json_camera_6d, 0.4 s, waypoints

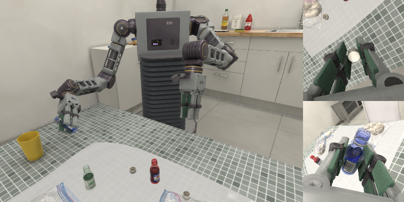R -315 92 650, 32 63 -70, -67 68 30, 30. L 142 48 642, -8 100 6, -58 -10 81, 22. Camera 488, -3 -91 -41
{"right": {"position": [-0.315, 0.092, 0.650], "rotation": [-0.664, -0.378, -0.645, -0.674, 0.676, 0.298], "gripper": 0.030}, "left": {"position": [0.142, 0.048, 0.642], "rotation": [-0.810, -0.026, -0.586, -0.581, -0.095, 0.808], "gripper": 0.022}}

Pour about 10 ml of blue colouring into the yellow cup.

{"right": {"position": [-0.402, 0.090, 0.660], "rotation": [-0.816, -0.230, -0.530, -0.514, 0.707, 0.485], "gripper": 0.020}, "left": {"position": [0.142, 0.048, 0.642], "rotation": [-0.810, -0.026, -0.586, -0.582, -0.095, 0.808], "gripper": 0.012}}
